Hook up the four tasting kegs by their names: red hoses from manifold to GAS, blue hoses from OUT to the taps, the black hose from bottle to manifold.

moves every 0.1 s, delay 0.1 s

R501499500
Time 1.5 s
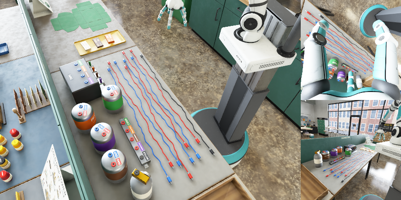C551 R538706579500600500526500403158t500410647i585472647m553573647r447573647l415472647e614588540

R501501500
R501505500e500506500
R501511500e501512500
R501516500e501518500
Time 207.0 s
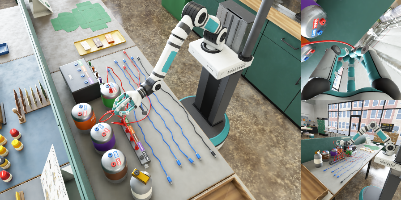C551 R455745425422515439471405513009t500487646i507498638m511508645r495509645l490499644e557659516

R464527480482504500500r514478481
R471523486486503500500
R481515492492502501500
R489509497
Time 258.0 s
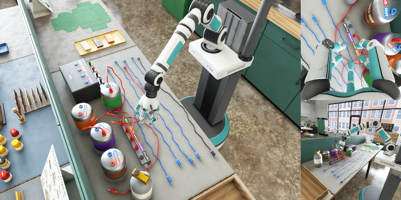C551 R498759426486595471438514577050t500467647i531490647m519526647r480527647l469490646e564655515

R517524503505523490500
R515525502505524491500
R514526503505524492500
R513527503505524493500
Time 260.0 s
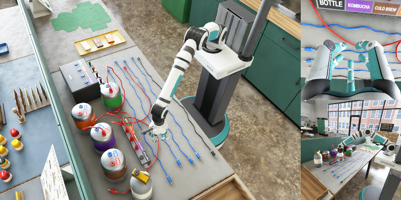C551 R513803425500600500537499593043t500471647i528491647m517524647r482524647l471491646e559681496

R497521487499498501500t500509496i489504495m493490495r508490495l512504495
R497520488499497501500t500501500i499500500m499499500r501499500l502501500
R498518493t500499501
R499517499
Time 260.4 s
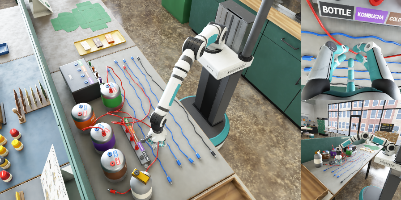C551 R511813419500600500534500594031t500476645i522493645m513519645r486519645l478493645e557692491

R500516501m502502501
R501515501
R501509501
hold
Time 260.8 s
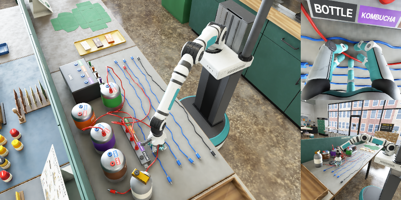C551 R511819418500600500534500594037t500474646i526492646m516521646r485522646l475492646e557698490

Rt500499500
hold
Rt500501500i499500500m499499500r500499500l501500500
Rt500504500i496501500m498497500r502497500l504501500
hold
Rt500504500i496501500m498497500r502497500l504501500
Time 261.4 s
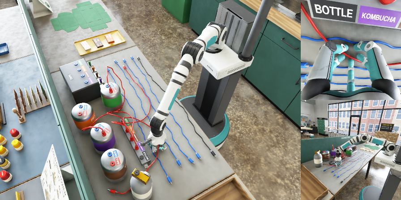C551 R511819418500600500534500594034t500476646i524492646m515520646r485521646l476493646e557699490

Rt500504500i496502500m498497500r502497500l504501500
Rt500504500i496502500m498497500r502497500l504501500
Rt500504500i496501500m498497500r502497500l504501500
Rt500504500i496501500m498497500r502497500l504501500
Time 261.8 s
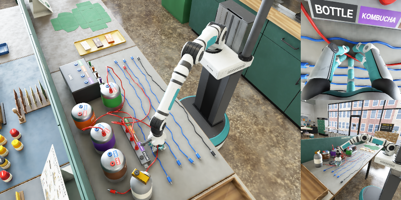C551 R511819418500600500534501594026t500480646i520494646m512517646r487518646l481494646e557699490

Rt500504500i496501500m498497500r502497500l504501500
Rt500505500i496501500m498497500r502497500l504501500
Rt500505500i496501500m497497500r502496500l505501500
Rt500506500i495501500m497496500r503496500l505501500
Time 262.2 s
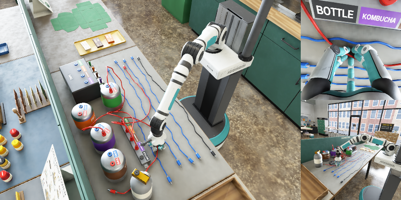C551 R511819418499600499534501594020t500483647i516495647m511514647r489515647l483496647e557699490

R501503504t500507499i495502500m497496500r503496500l506501500
Rt500503499i495502500m496495499r504495499l507501499
Ri495502500m495494499r504493499l508501499
Ri495502500m497497498r505493498l504500498
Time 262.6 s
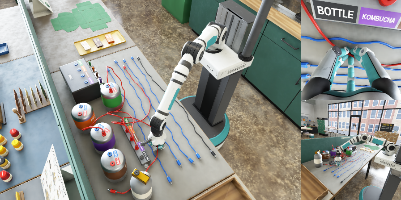C551 R511819418500600499534501594018t500484649i511497647m510513648r490514648l484496649e557698490

Ri494502502r502496498
Ri493502502r502497498
Ri493502500
Rt500505498r503496498
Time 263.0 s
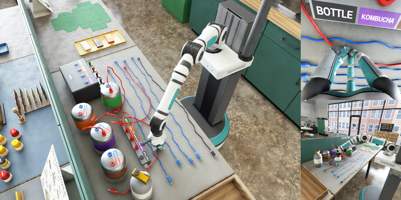C551 R511819418500600499534501594017t500483648i504499649m510512648r490513649l483496649e557699490

Rt500512494i489504492m492489493r510487491l516504491
Rt500519489i478507482m486480485r517478483l527507483
Rt500523485i470510474m482475478r521472475l534510475
Rm484477479
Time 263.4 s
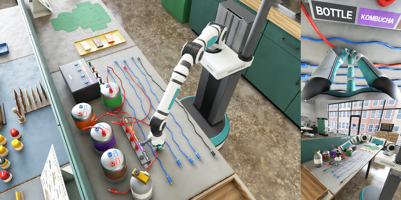C551 R511819418499600499534501594008t500489646i504499649m506509646r491512648l485495648e557699490

Rm484478480
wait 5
Rr518475477
hold
hold
hold
R502503503
R502498503
R503493504
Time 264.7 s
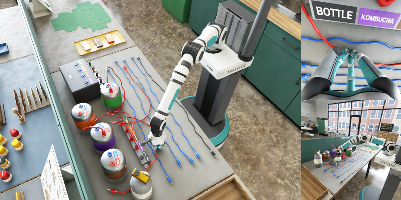C551 R511819418499600500534501594006t500489646i504499649m506509645r493510647l485496647e557699490

R507492504500499499500
R512493504500497500500
R519494505500495500500
R525493506500493500500
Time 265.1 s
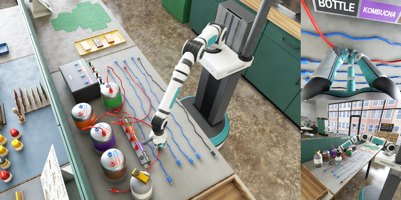C551 R514817419500600500532500595006t500490646i504499649m506509645r493510647l485496647e558695490

R531493508500492500500
R535492509500491500500
R536493510500490499500
R536494511500490499500
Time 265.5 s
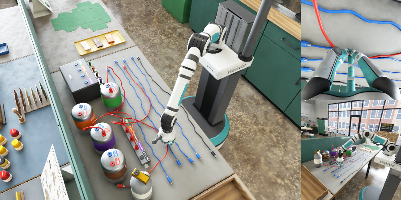C551 R527814422500600500520500598006t500490646i504499649m506509645r493510647l485496647e564685491

R536495513500490500500
R535496514500490500500
R535497515500490499500
R534497517500491499500
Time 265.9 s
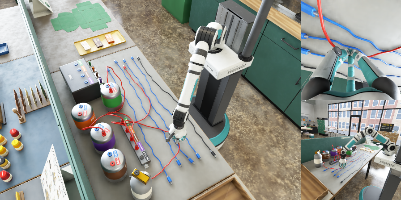C551 R543812427500600500505500600006t500490646i504499649m506509645r493510647l485496647e572676492

R532498521500493500500
R530498524500494500500
R527499526500495500500
R525499529500497499500
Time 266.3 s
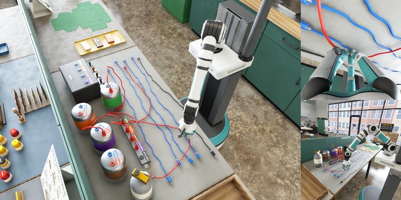C551 R557812435500600500493500600006t500490646i504499649m506509645r493510647l485496647e578668494

R521499532501498499500
R516499534
R510499536500500500500
R504499538
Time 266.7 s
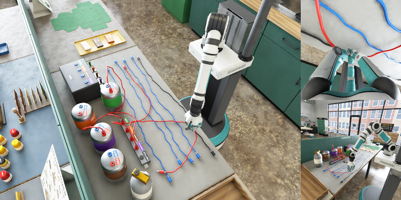C551 R566812449500600500489500599006t500490646i504499649m506509645r493510647l485496647e582661499

R497499538500501500500
R491499537
R487499536500502500500
R485499535
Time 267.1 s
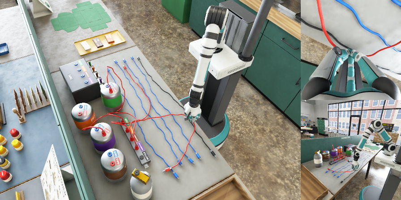C551 R565812465500600500490500600006t500490646i504499649m506509646r493510647l485496647e580656504

R483499534501502500500
R483500534501503500500
R483501534500504500500
R483501534500504500500
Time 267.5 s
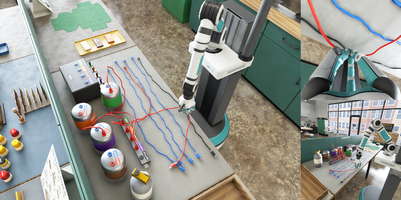C551 R558812480501600500494500600006t500490646i504499649m506509645r493510647l485496647e574653510

R482501534500504501500
R482501533500505501500
R481502533500506500500
R479503532500507500500
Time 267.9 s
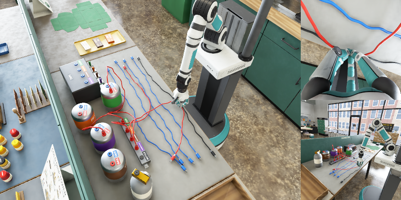C551 R550813494500600500501500600006t500490646i504499648m506509646r493510647l485496647e567652517

R478504531501507500500
R477504530501507500500
R477504529500508501500
R476504529500508501500
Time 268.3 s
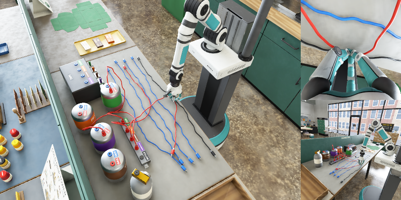C551 R540815508501600500511500599006t500490646i504499648m507509646r493510647l485496647e558653524

R475504529500508500500
R475504527500508500500
R479503524500507500500
R482503520501506501500
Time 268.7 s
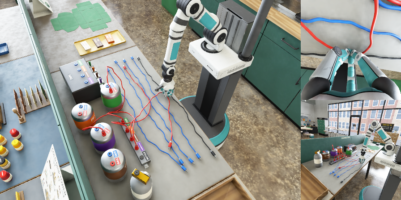C551 R529817520501600500524500597006t500490646i504499648m507509646r493510647l485496647e550655532

R487502515501504501500
R491501510500503500500
R496500506
hold
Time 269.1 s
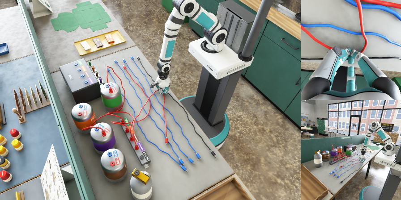C551 R523818526500600500530500595006t500490646i504499648m507509646r493510647l485496647e546657537

hold
hold
R500499501
hold
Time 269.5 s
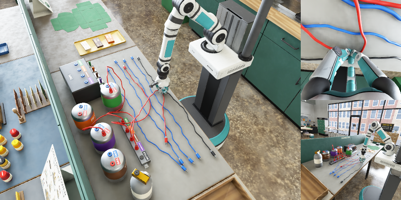C551 R522818527500600500530500595006t500490646i504499648m507509646r493510647l485496647e545657537

R500500500
R500500500
hold
hold
R501501501t500518487i470509475m484479480r517476478l531509477
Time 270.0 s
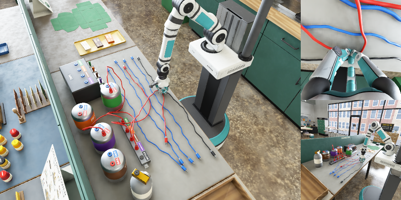C551 R522818527500600500530500595006t500490646i504499648m507509646r493510647l485496647e545657537

R501502501t500506493i484505486m492489489r509487487l519505486
R500502501t500483500i514495498m507511499r493509498l493497497
Rt500468501i533489500m518526501r482525500l474491499
Rt500469503i540488499m521531503r479529502l471491501
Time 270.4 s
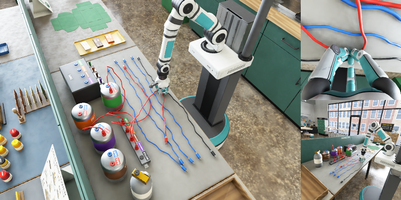C551 R522819527500600500530500595012t500484644i506497646m508509642r492511644l482495645e545658537

Rt500476502m520531503r482524502l472490501
R501499501t500491500i523493498m516524500r488516500l485495500
R501498502t500497500i507498500m512518500r496505500l495498500
R501495502i501500500m507513499r501500500l502500500
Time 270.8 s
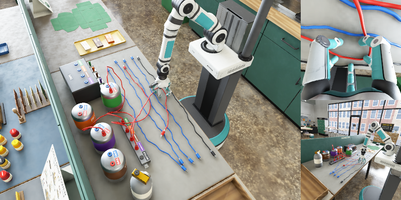C551 R522819527500600500530500595079t500455647i544486646m530540645r472539646l454485646e545657537

R501491501i498500501m503507500r502497500
R501485500499501501500m500503501
R500479497499502502500m498499501
R501471489499502502500m495493501
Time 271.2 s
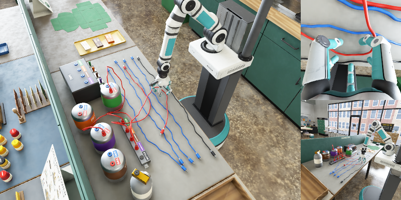C551 R522814526499600500531501595084t500455647i543486647m534548646r473537646l456486646e548654538

R502466480499501502500m493490501
R502465467498499502500m494491501
R503468455498498502500
R503473448498497501500m498497500
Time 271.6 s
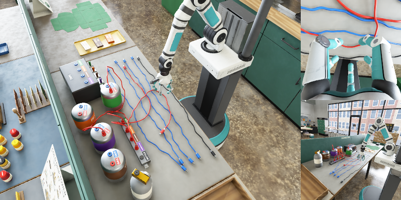C551 R523800515496600498532504595076t500455647i543486647m528539647r473537646l457486646e560645539

R503479445499497501500
R503484444499497500500
R503488444499497499500
R503491443
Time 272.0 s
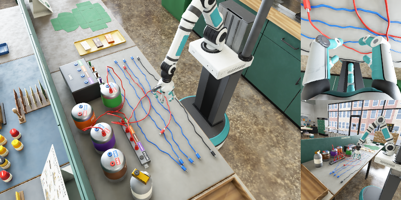C551 R524791490495600497527505596075t500455647i543486647m526537647r473537646l457486646e568643532

R504493443499500499500
R504496442
R503501443500501498500
R503507445500502498500
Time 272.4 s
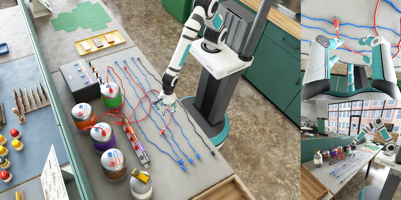C551 R526789463496600497527504596075t500455647i543486647m526537647r473537646l457486646e569649521

R502513449501502498500
R502518462501502498500
R502521477501503499500
R501516490501502499500
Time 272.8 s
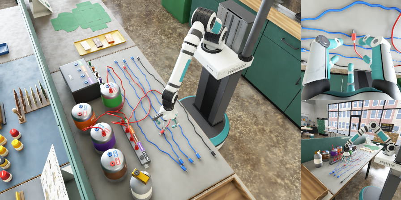C551 R526796443500600500530501595075t500455647i543486647m526537647r473537646l457486646e567661507

R500510498
R500504501
hold
hold
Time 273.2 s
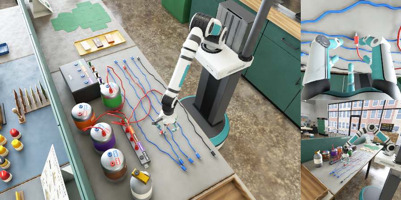C551 R527800441500600501532499595075t500455647i543486647m526537647r473537646l457486646e565666503

R500496502499494500500
R500493502499487500500
R501492503500478500500
R501492503500469500500
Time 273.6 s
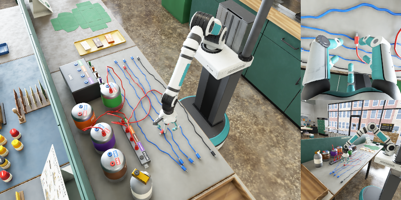C551 R527799442500600500518500598075t500455647i543486647m526537647r473537646l457486646e565665503

R501490503500460500500
R501489504500453500500
R502490505500449500500
R502492505500448500500
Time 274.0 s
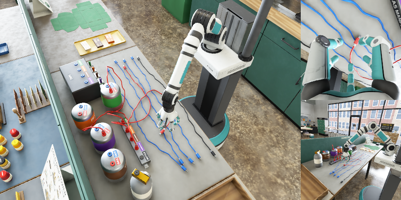C551 R527795443500600500455500589075t500455647i543486647m526537647r473537646l457486646e567662505

R501492505500448500500
R501493504500449500500
R501494504500449500500
R502494504500448500500
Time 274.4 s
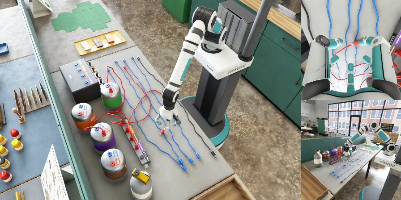C551 R527792444500600500405500531075t500455647i543486647m526537647r473537646l457486646e568660507

R502495505500448500500
R501496505500449500500
R501496504500449500500
R501497504500448500500
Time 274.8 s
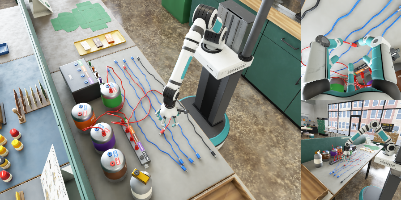C551 R528790446500600500411500454075t500455647i543486647m526537647r473537646l457486646e568658508

R502498505500448500500
R502498505500449500500
R501499504500449500500
R501500504500448500500
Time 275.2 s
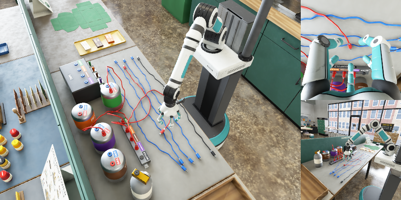C551 R528790447500600500480500402075t500455647i543486647m526537647r473537646l457486646e569657510

R501501504500448500500
R502501504500449500500
R502502505500449500500
R501503505500448500500
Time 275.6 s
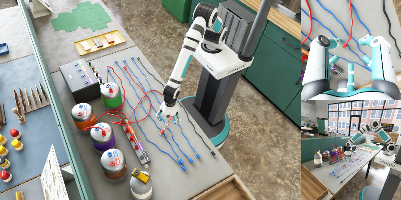C551 R529791449500600500556500417075t500455647i543486647m526537647r473537646l457486646e569657510

R501504505500448501500
R502505504500449501500
R502505504500449500500
R501506504500450500500
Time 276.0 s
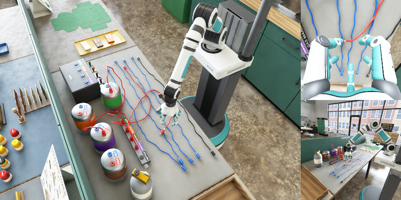C551 R529793450500600500596500471075t500455647i543486647m526537647r473537646l457486646e568657510

R501506504500456500500
R501505504500465500500
R501505503500475500500
R501504503500483500500
